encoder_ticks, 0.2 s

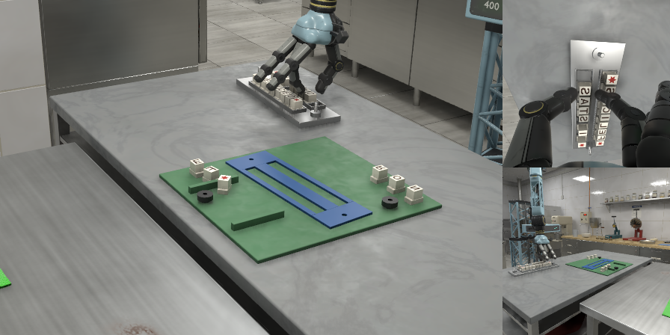R joints 48 38 0 130 21 8 -46, 414 -366 66, 10 -4 -99, 92 -37 11, 30, tips 0 -27 176, 30 123 159, 0 26 178, -30 123 158. Torso joints 653. Camera 1883 733 702, -68 -60 -42, -66 75 2
2591,2477,2052,3524,2283,2134,1525,30,0,-27,176,30,123,159,0,26,178,-30,123,158,653

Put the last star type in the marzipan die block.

2518,2438,2015,3513,2248,2179,1685,31,0,-28,176,30,124,157,0,25,178,-30,124,158,654
